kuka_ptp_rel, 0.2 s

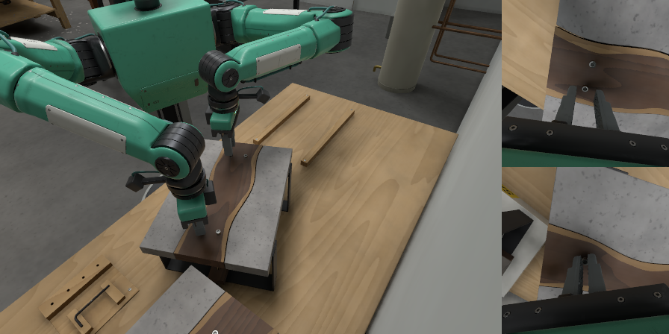R joints 120 23 -130 82 -58 70 152, 675 -165 942, 0 -1 -100, -95 32 -1, 8. L joints 98 20 -88 105 -81 92 135, 505 3 961, 0 0 -100, 77 -64 0, 26. Torso joints 536. Base. Camera 1068 -246 1471, -63 34 -69, 52 85 -5

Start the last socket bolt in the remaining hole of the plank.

R: PTP_REL {A1 -0.14, A2 0.07, A3 0.15, A4 -0.17, A5 0.19, A6 0.18, A7 -0.15}
R: GRIP(0.0)
